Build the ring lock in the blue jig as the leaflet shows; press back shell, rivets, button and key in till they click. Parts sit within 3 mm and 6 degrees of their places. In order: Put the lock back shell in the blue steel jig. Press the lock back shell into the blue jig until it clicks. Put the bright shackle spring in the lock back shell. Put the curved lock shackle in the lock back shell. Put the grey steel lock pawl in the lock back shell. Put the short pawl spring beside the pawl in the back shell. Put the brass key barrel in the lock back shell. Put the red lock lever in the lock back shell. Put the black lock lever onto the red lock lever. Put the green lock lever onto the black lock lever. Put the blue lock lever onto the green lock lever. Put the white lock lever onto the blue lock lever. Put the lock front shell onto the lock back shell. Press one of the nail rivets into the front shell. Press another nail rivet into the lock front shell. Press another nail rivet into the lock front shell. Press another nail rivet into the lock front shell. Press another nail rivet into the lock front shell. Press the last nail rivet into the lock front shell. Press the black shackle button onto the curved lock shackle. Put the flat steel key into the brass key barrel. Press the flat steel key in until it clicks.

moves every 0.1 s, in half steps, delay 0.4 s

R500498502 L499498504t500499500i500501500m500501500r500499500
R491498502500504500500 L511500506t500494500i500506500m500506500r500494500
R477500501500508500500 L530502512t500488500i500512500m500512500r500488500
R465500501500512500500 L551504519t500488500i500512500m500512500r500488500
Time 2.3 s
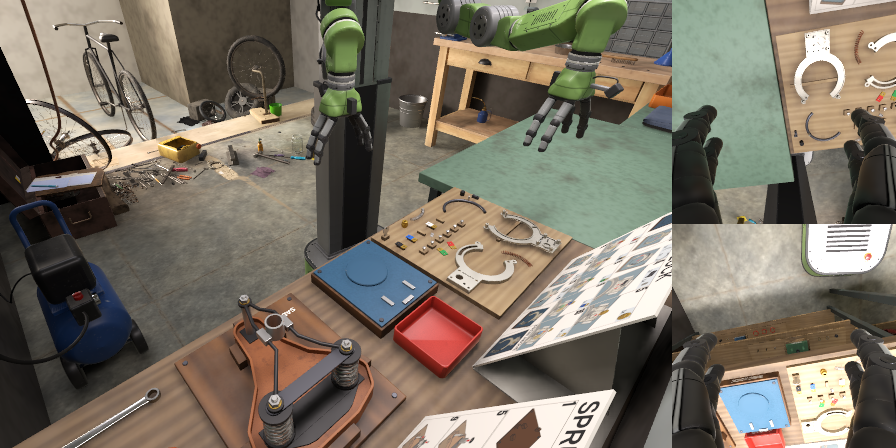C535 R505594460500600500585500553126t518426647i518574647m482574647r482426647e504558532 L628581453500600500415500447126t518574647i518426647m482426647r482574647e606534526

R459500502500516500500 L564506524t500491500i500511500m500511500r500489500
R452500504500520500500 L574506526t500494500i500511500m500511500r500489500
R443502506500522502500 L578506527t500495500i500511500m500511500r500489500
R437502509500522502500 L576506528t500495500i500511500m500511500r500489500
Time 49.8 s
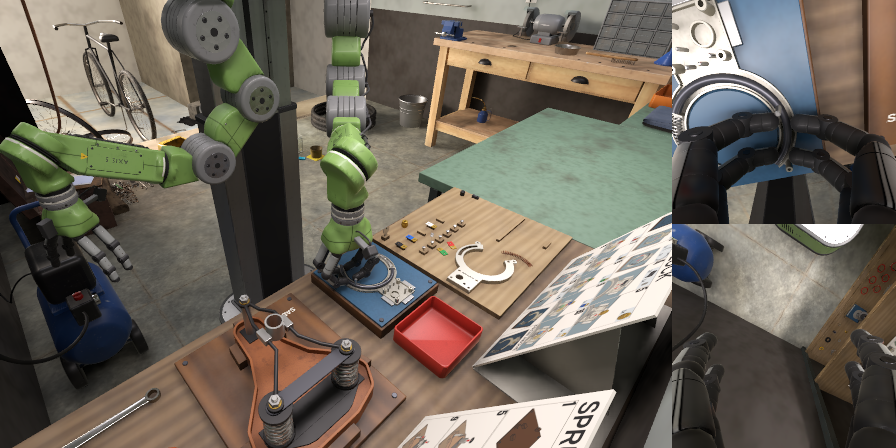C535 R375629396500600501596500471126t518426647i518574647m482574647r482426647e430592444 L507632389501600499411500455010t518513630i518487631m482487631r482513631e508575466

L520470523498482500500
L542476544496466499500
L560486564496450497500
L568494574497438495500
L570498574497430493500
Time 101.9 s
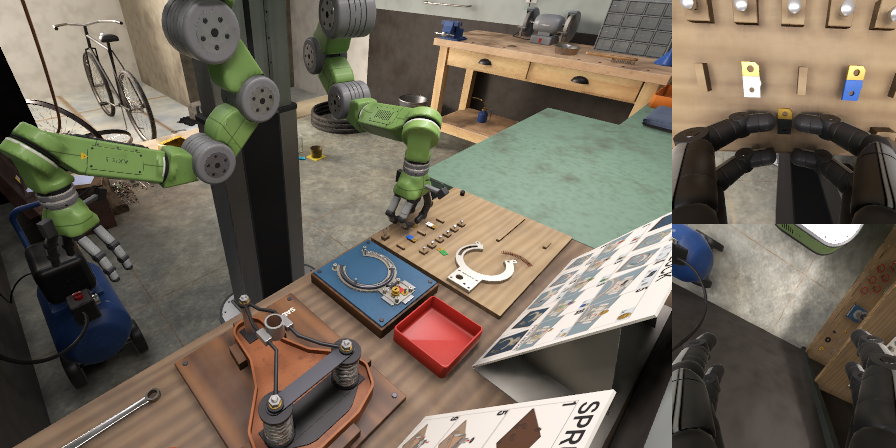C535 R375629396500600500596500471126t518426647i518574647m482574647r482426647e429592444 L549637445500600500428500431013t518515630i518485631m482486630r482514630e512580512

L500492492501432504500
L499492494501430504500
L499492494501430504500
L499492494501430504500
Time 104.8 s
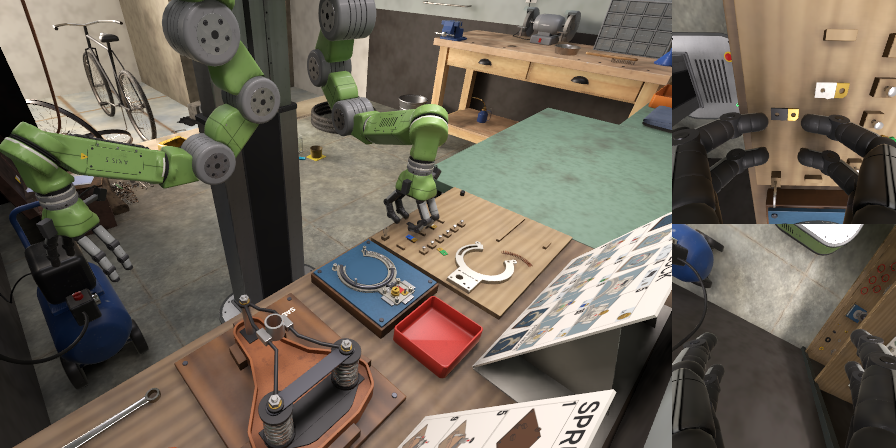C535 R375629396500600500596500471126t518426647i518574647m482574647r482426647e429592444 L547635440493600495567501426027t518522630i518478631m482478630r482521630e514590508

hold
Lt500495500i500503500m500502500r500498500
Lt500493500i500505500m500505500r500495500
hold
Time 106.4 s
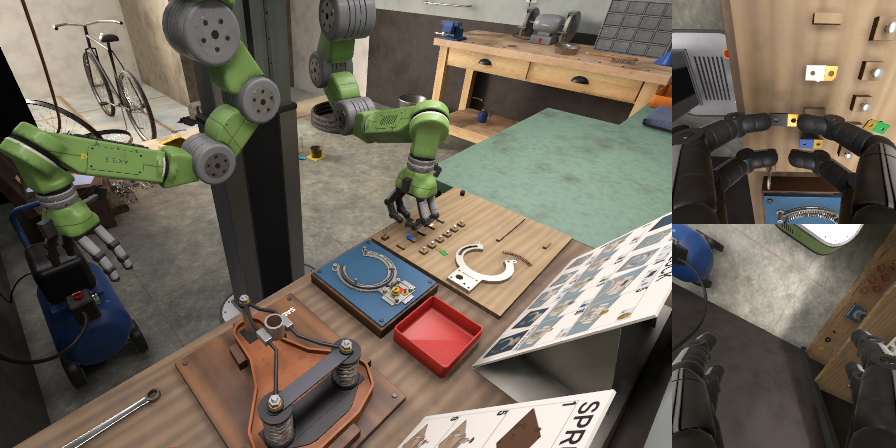C535 R375629396500600500596500471126t518426647i518574647m482574647r482426647e429592444 L546631434493600495567500426021t518518631i518481631m482487628r482512628e515588505

L472488400
L474488402
L475488405496500499500
L475490407
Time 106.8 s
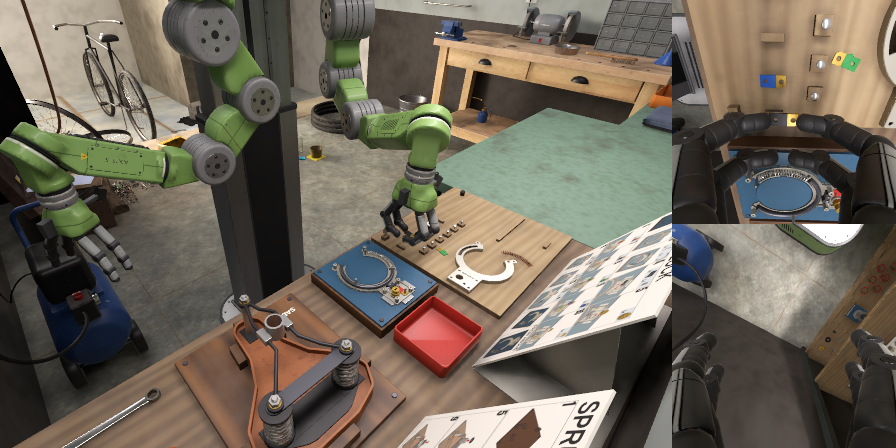C535 R375629396500600500596500471126t518426647i518574647m482574647r482426647e429592444 L541627414493600496567501426020t518518631i518481631m482487628r482512628e519585489

L477494415
L482498431
L488510452
L492518472
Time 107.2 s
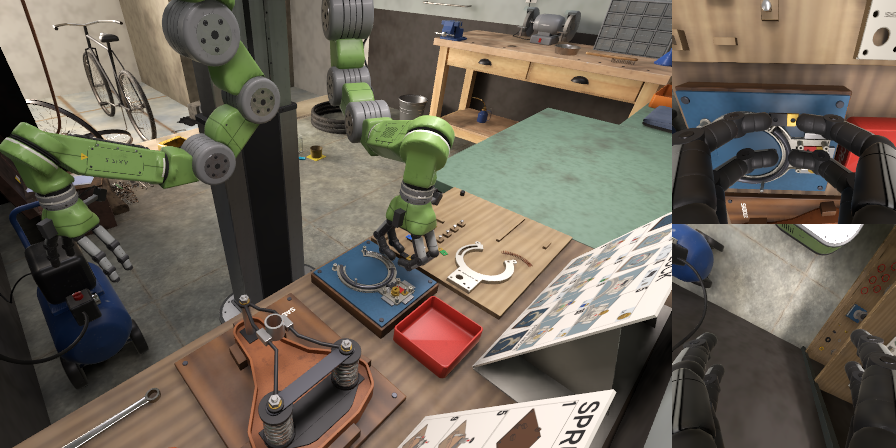C535 R375629396500600500596500471126t518426647i518574647m482574647r482426647e429592444 L535625392493600496567501426020t518518631i518481631m482487628r482512628e521579470

L496514489
L500504498
hold
hold
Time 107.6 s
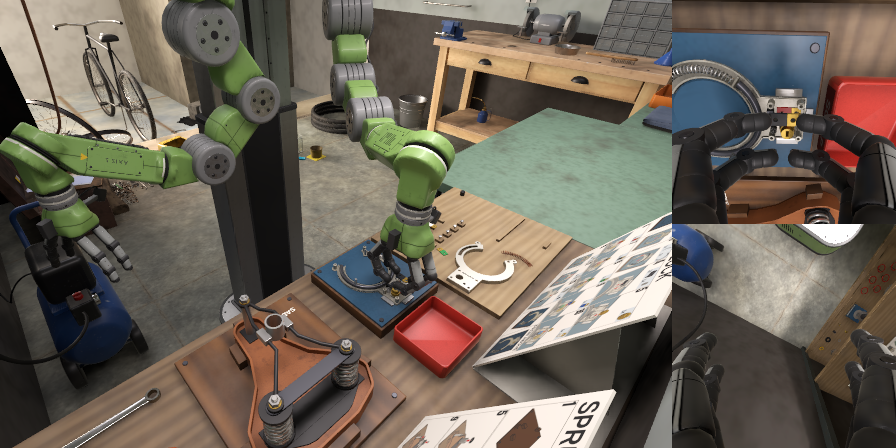C535 R375629396500600501596500471126t518426647i518574647m482574647r482426647e429592444 L531626378494600496567501426020t518518631i518481631m482487628r482512628e521573457

L502502502
L502504502500498500500
L502506502
L502506502
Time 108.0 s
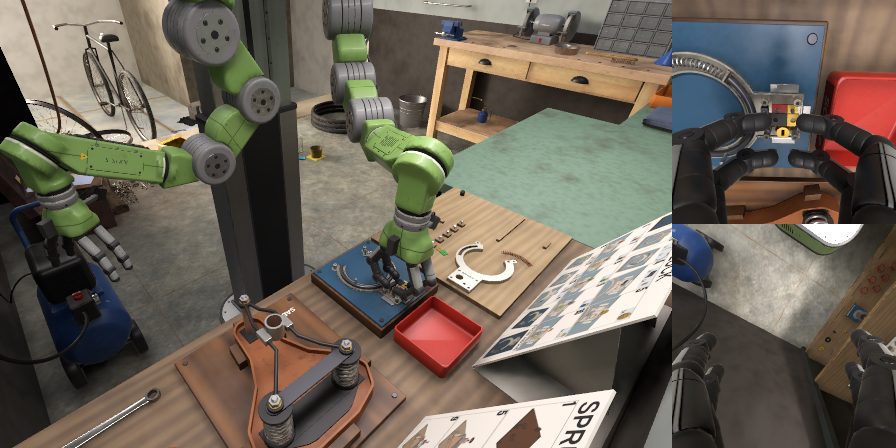C535 R375629396500600500596500471126t518426647i518574647m482574647r482426647e429592444 L531627377494600495567500426020t518518631i518481631m482487628r482512628e520573456

L501506504
L499504504
hold
hold
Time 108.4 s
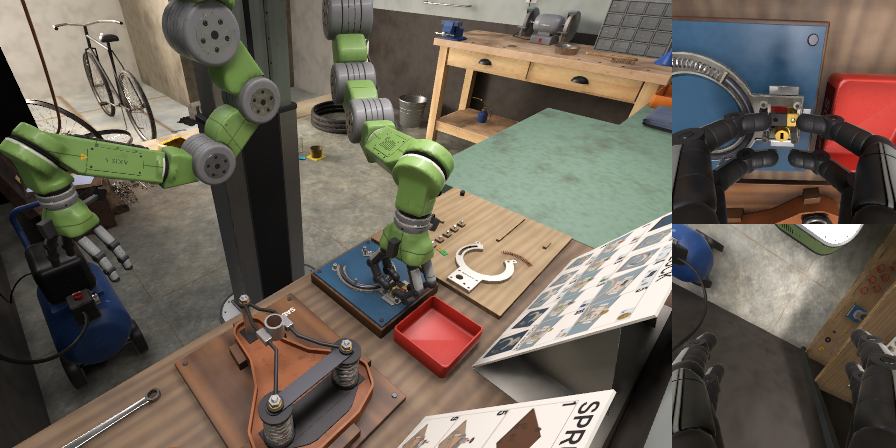C535 R375629396500600501596500471126t518426647i518574647m482574647r482426647e429592444 L531629377494600495568500426020t518518631i518481631m482487628r482512628e521574456

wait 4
L501498504
hold
hold
Lt500498499i500504498
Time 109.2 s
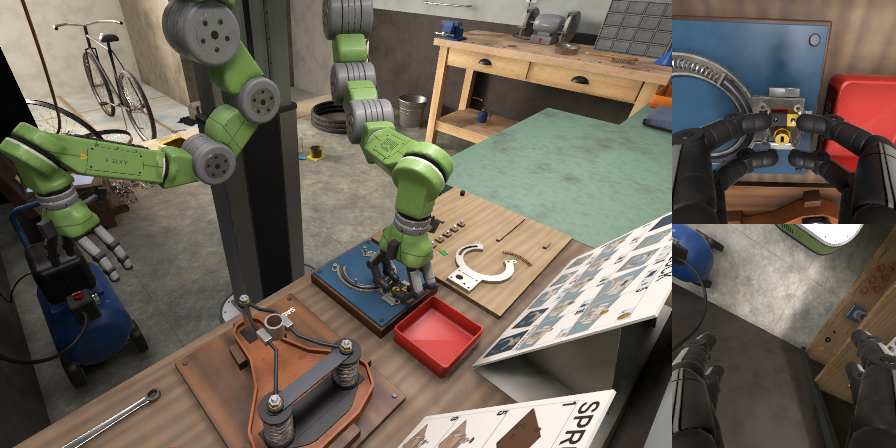C535 R375629396500600501596500471126t518426647i518574647m482574647r482426647e429592444 L531630377494600495568500426020t518518631i518481631m482487628r482512628e521574456

Lt500501500i500501500
Li500499500m500499500r500501500
Lt500502500i500498500m500498500r500502500
Lt500503500i500496500m500495501r500505501
Li500498500m500494502r500507502
Lm500494502r500506502
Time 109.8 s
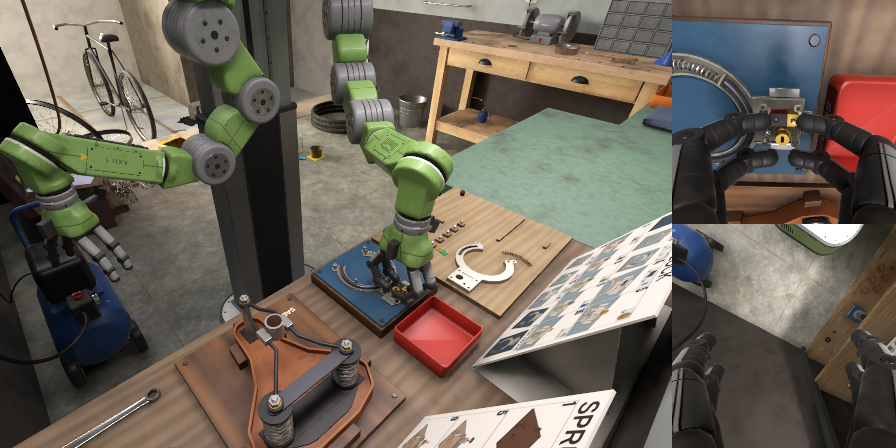C535 R375629396500600501596500471126t518426647i518574647m482574647r482426647e429592444 L531630377494600495568500426021t518518631i518481631m482487628r482512628e521574456

Lr500505501
Lr500503501
hold
L503492505498498500500
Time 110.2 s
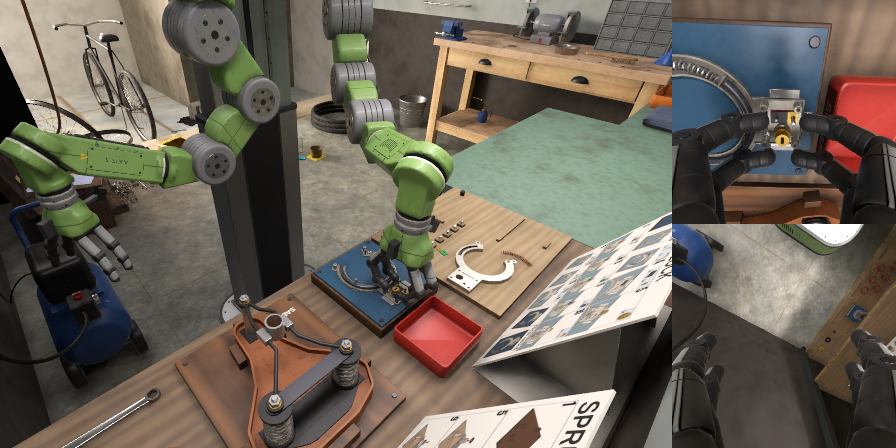C535 R375629396500600501596500471126t518426647i518574647m482574647r482426647e429592444 L531630377494600495568500426026t518521631i518479631m482484629r482516629e521574456

L506478509498492502500i500500499m500499500
L520474523495480503500
L540482543492464507500
L556492557490450508500
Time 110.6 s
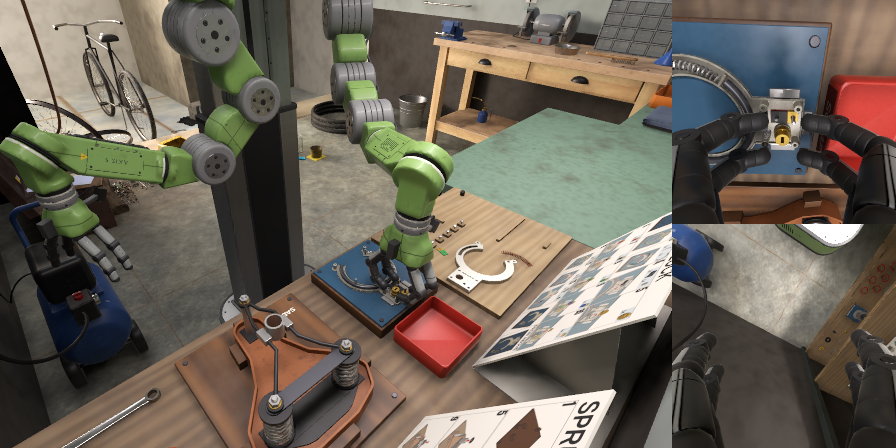C535 R375629396500600501596500471126t518426647i518574647m482574647r482426647e429592444 L531630377494600494568500426027t518522631i518479631m482480630r482521630e521574457

L563498560488440510500
L563502562484434507500
L559504561483432505500
L557504559483432503500
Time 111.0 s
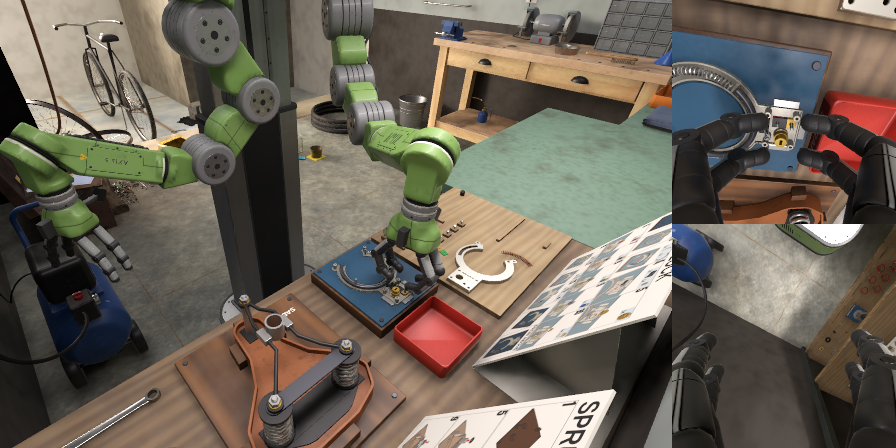C535 R375629396500600501596500471126t518426647i518574647m482574647r482426647e429592444 L536626382492599490578499438027t518522631i518479630m482479630r482521630e522578462

L559504559484432501500
L557506559484436499500
L556510557486444497500
L545516546491458496500
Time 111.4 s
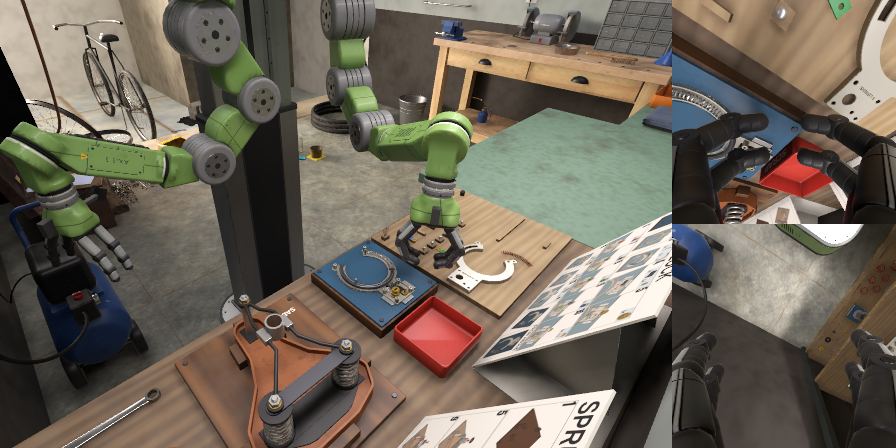C535 R375629396500600501596500471126t518426647i518574647m482574647r482426647e429592444 L549626394496597474598499482027t518522631i518479630m482479630r482521630e525589478

L528524530495472497500
L515524515496484497500
hold
L500502502
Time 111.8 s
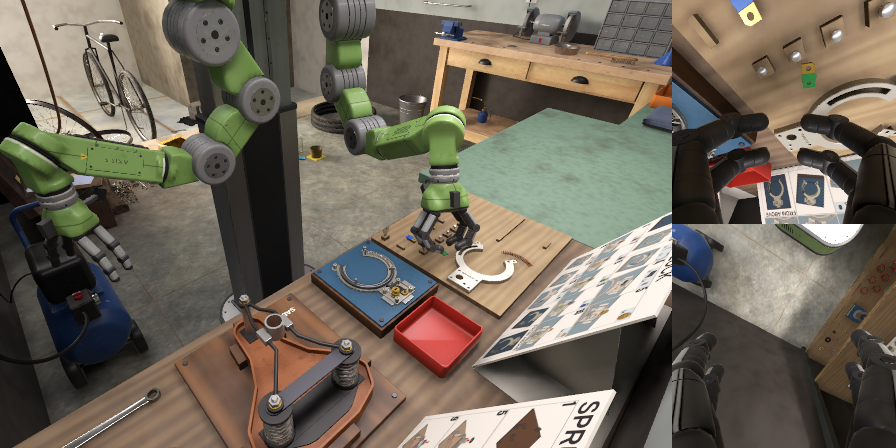C535 R375629396500600501596500471126t518426647i518574647m482574647r482426647e429592444 L562627406511593464596500529027t518522631i518479630m482479630r482521630e522597492

L498498502500500500500
hold
L500500502t500494499i500505500m500505500r500495500
L500506502
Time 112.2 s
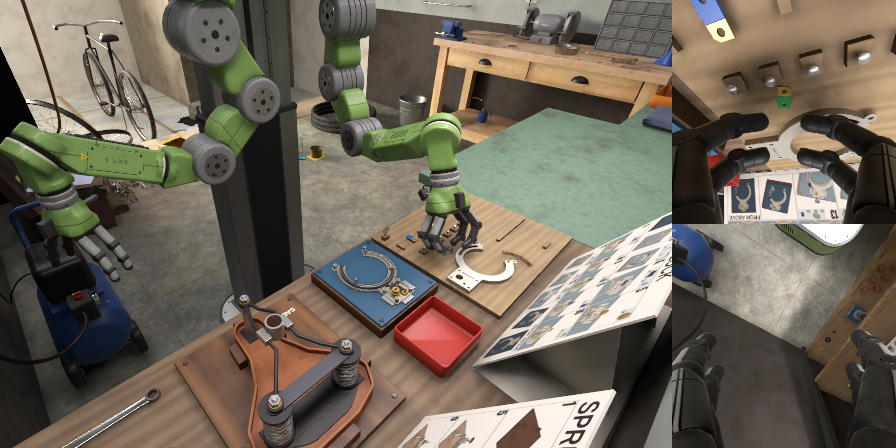C535 R375629396500600501596500471126t518426647i518574647m482574647r482426647e429592444 L567631410518591463591500542027t518522631i518479630m482479630r482521630e521600497

L500510502t500495500r500495500
L500510502500500502500t500502500i500501500m500501500r500499500
L500510502t500500499i500503498m500503498r500496498
L502512502t500501500i500502500m500501500r500499500
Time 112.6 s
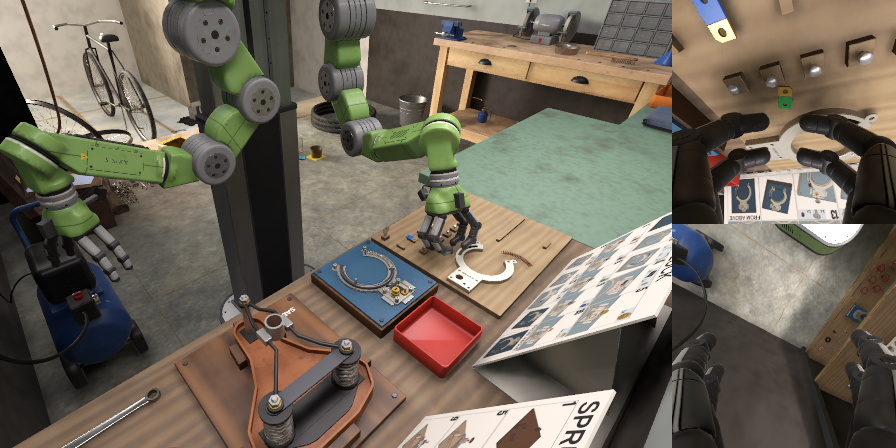C535 R375629396500600501596500471126t518426647i518574647m482574647r482426647e429592444 L567631410518591463591500542022t518519631i518481630m482481630r482519631e520600496

L499510504m500501500r500498500
L499506504t500498499i500504499m500504499r500496499
L500504502t500499500i500500501m500500501r500499500
Lt500497499i500503499m500503499r500497499
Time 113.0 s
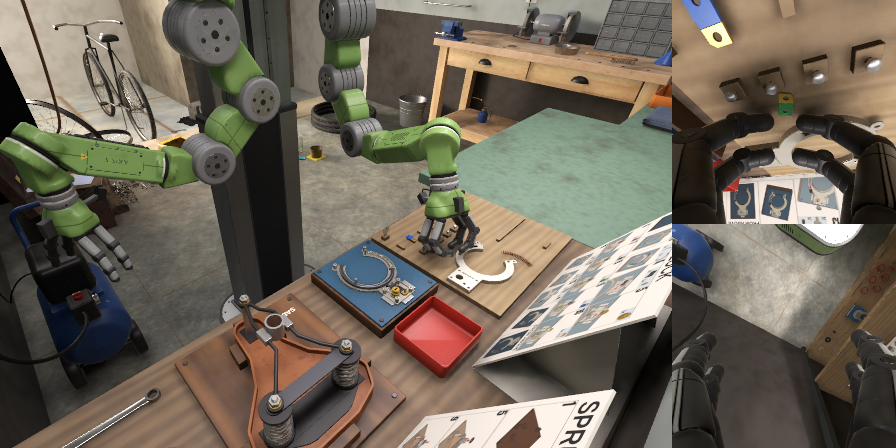C535 R375629396500600501596500471126t518426647i518574647m482574647r482426647e429592444 L567634410517591463591500542017t518517630i518484630m482485629r482515630e520601497

Lt500499501i500498501m500498501r500502501
hold
Li500498501r500503501
Lt500495501i500504501m500504501r500496501
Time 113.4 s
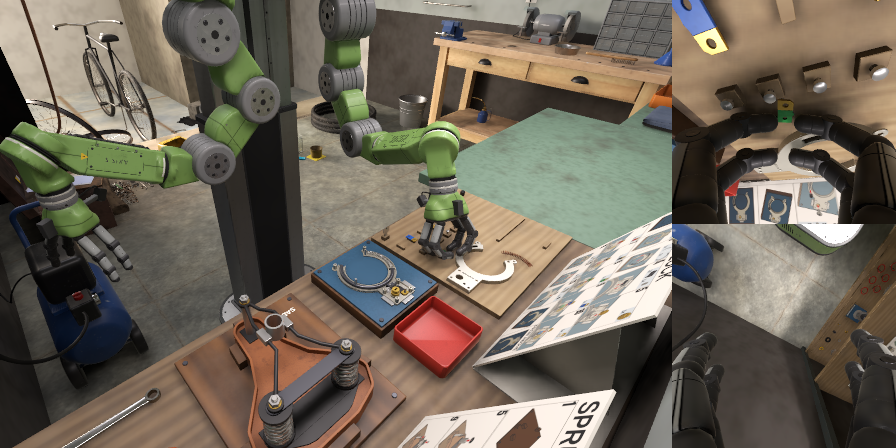C535 R375629396500600501596500471126t518426647i518574647m482574647r482426647e429592444 L567636410517591463591500542013t518516630i518486630m482486630r482513630e520601497

hold
Lt500495500i500505500
Lt500496500i500505500m500505500r500495500
Lt500501500i500501500m500505500r500494500
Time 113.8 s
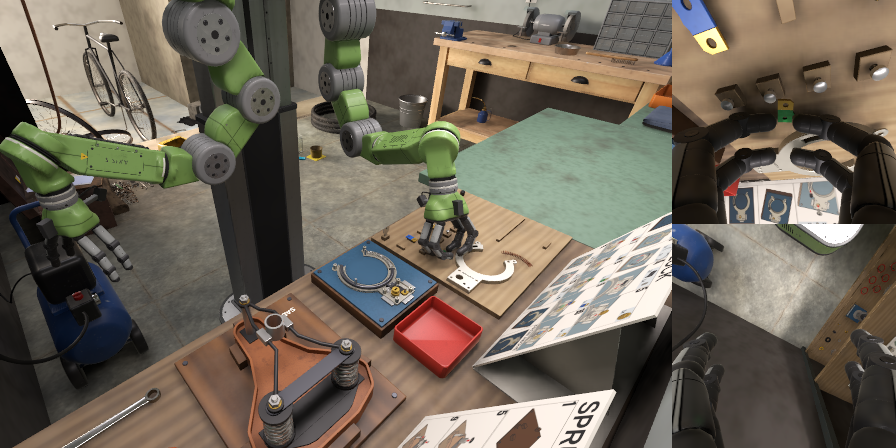C535 R375629396500600500596500471126t518426647i518574647m482574647r482426647e429592444 L567636410517591463591500542012t518514630i518486630m482486630r482514631e520601497

Lt500501499i500501499m500505499
Lt500499499i500503498m500501499r500499499
Lt500496498i500506497m500503497r500497497
L502492502i500507497m500504497r500496496
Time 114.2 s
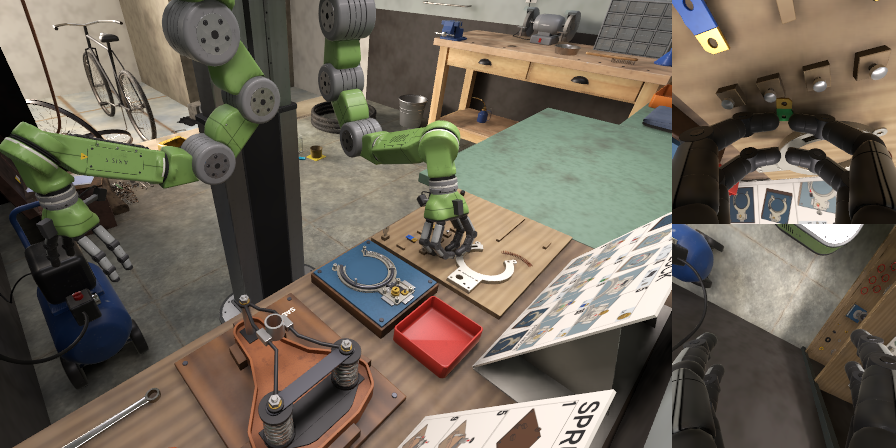C535 R375629396500600500596500471126t518426647i518574647m482574647r482426647e429592444 L567635410517591463591500542007t518511632i518488632m482491631r482509631e520601497

L502476502
L493462513i500506497r500497498
L477458532t500497498i500505498m500501499r500499499
L460470553
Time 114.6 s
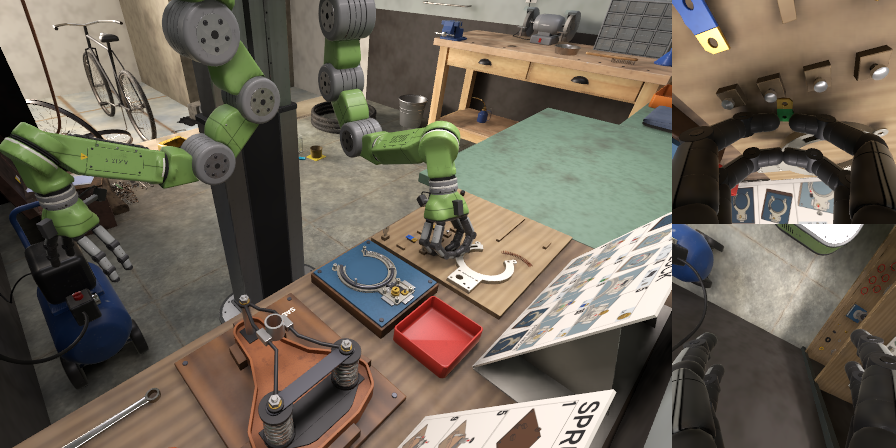C535 R375629396500600501596500471126t518426647i518574647m482574647r482426647e429592444 L567635410517592463591500542007t518511631i518488631m482493630r482506630e520601497

L448494573
L445512578t500496498m500502499r500498499
L448518571i500506497m500503499r500497499
L462524553t500496497
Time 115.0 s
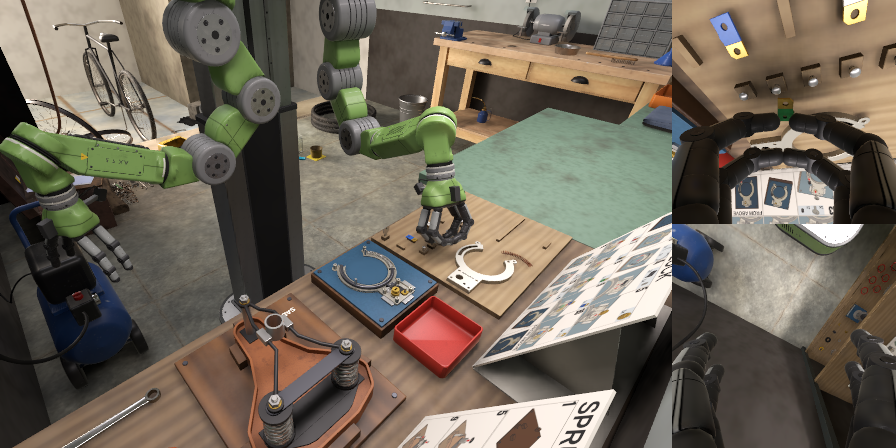C535 R375629396500600501596500471126t518426647i518574647m482574647r482426647e429592444 L564628415517591463591500543007t518512631i518488631m482493630r482506630e519600499

L477530534t500495497i500507496m500504498r500496498
L488526518t500496498i500506497m500503499r500497499
L494518507t500497498i500505497m500501499r500498499
L500508502
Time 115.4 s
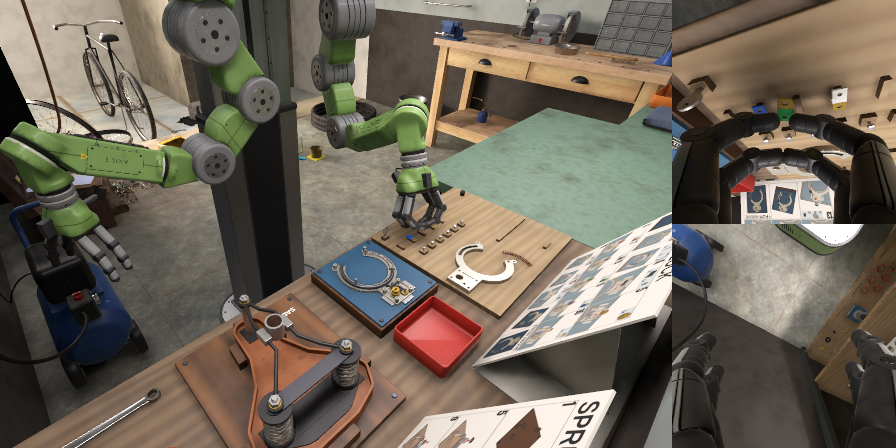C535 R375629396500600500596500471126t518426647i518574647m482574647r482426647e429592444 L552630430517591463591500542007t518511631i518488631m482493629r482506630e510603515

hold
Lm500502499
hold
hold
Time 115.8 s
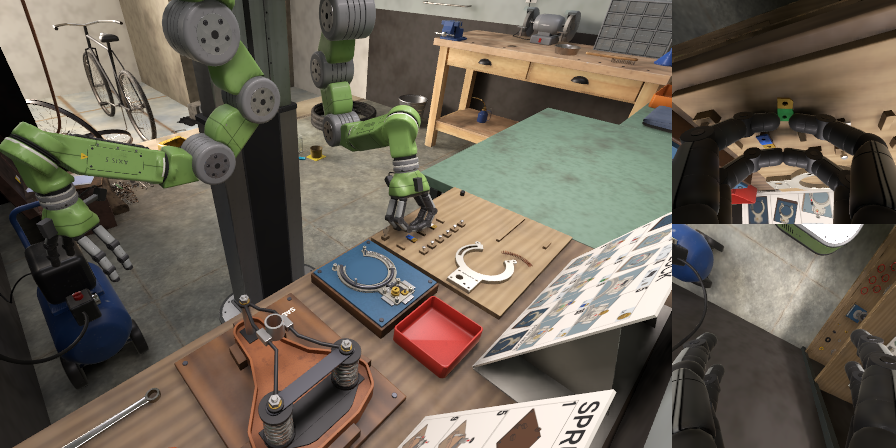C535 R375629396500600500596500471126t518426647i518574647m482574647r482426647e429592444 L550635433517591463591500542007t518511631i518488631m482493630r482506630e507604521

hold
hold
L500500500
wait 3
Lt500498499i500502499m500501500r500499500
Lt500499500i500501500m500501500r500499500
Lt500501500i500499500m500499500r500501500
Lt500502500i500498500m500498500r500502500
Lt500503500i500497500m500497500r500503500
Lt500504500i500496500m500494500r500508500
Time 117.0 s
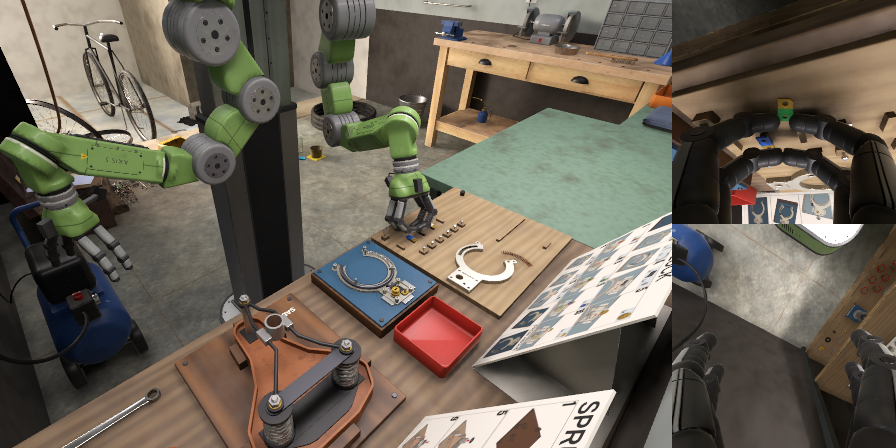C535 R375629396500600500596500471126t518426647i518574647m482574647r482426647e429592444 L550635433517591463591500542007t518512631i518488631m482493630r482506630e507604521

Lt500502499i500498499
hold
hold
hold
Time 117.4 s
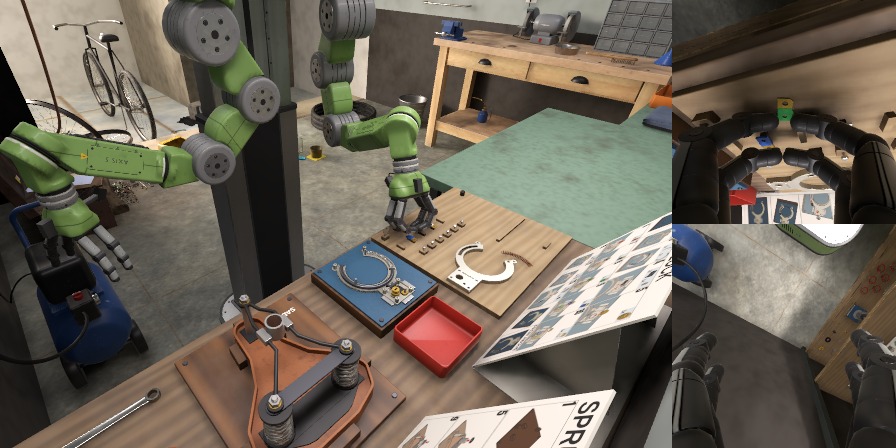C535 R375629396500600500596500471126t518426647i518574647m482574647r482426647e429592444 L550635433517591463591500542010t518513631i518487631m482491630r482508630e507604521

L502496502500496500500
L500488502502490500500
L500486502504478501500
L501486504507464504500
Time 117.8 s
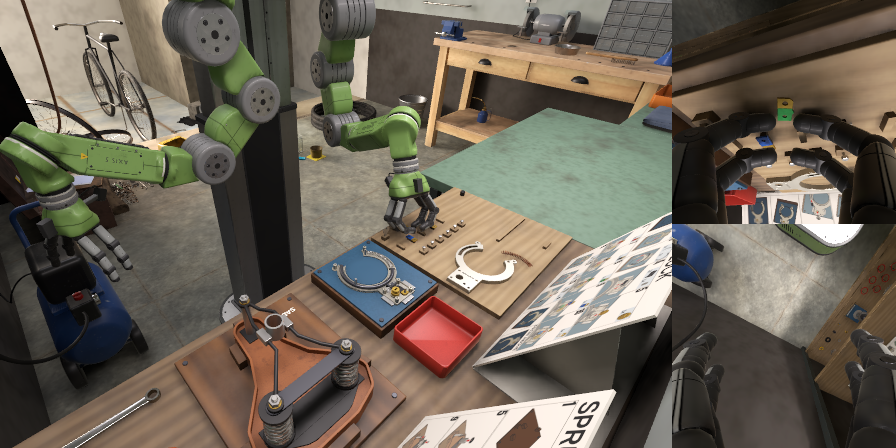C535 R375629396500600500596500471126t518426647i518574647m482574647r482426647e429592444 L550635433517591463591500542014t518515631i518485631m482486630r482514630e507604521

L501488506509450508500
L500492510510440510500
L502492511510434510500
L502494511508432512500
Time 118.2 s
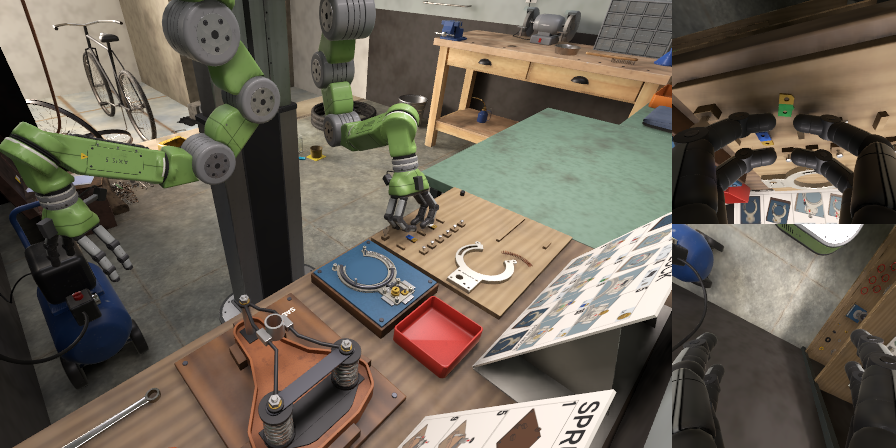C535 R375629396500600500596500471126t518426647i518574647m482574647r482426647e429592444 L550633433520592466586500550014t518515630i518485631m482486630r482515630e508603520

L502494511505432513500
L504494511505432513500
L503496513505434515500
L503498513501434515500e510474480
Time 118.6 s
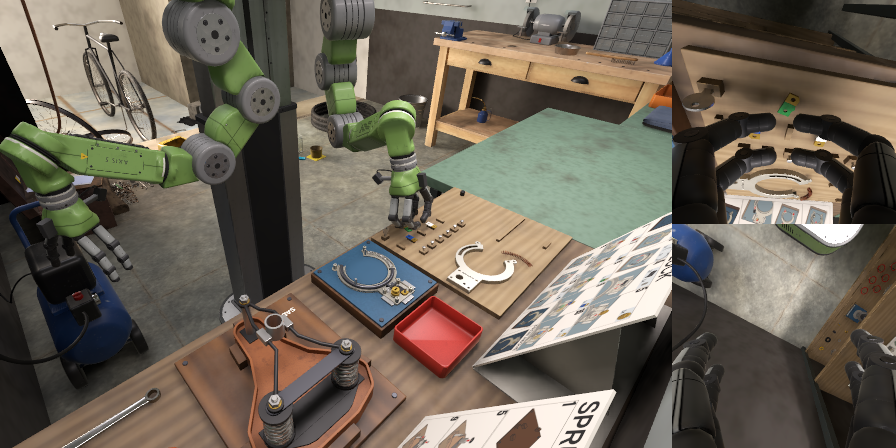C535 R375629396500600500596500471126t518426647i518574647m482574647r482426647e429592444 L550631435525595483557500582014t518515630i518485631m482486630r482515630e510602513

L505500513499436514500
L503502515499442512500
L503508513498452510500
L502510509497468505500
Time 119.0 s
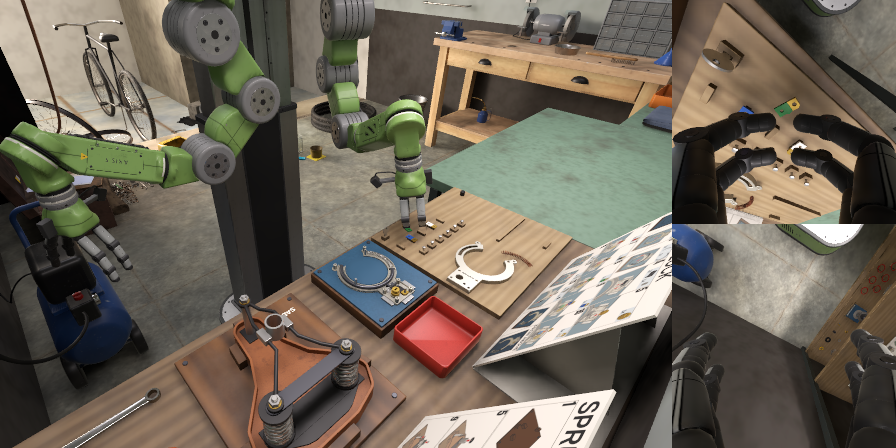C535 R375629396500600500596500471126t518426647i518574647m482574647r482426647e429592444 L551631438519598498509500600014t518515630i518485631m482486630r482515630e513599506

L501510504499482504500
L500504502500492502500
L500502502
hold
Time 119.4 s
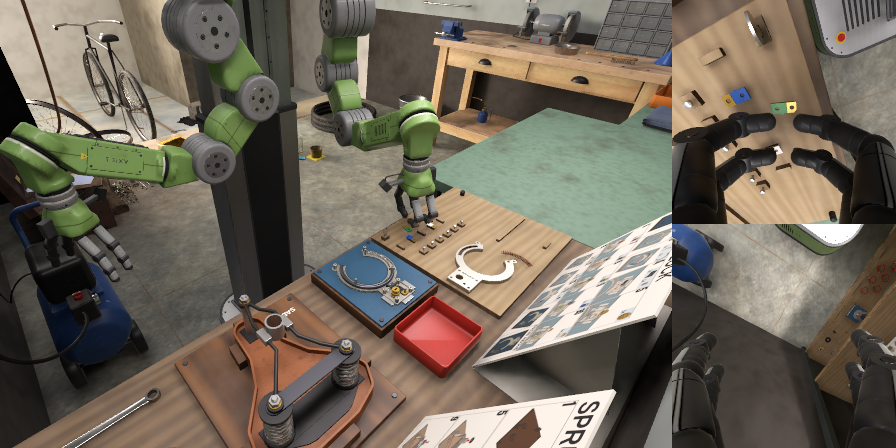C535 R375629396500600500596500471126t518426647i518574647m482574647r482426647e429592444 L551631441510599504465500594014t518515630i518485631m482486630r482515630e515596504

hold
L500502502t500505500i500495500m500494500r500505500
L500506502t500506500i500493500m500493500r500507500
L500506502i500494500
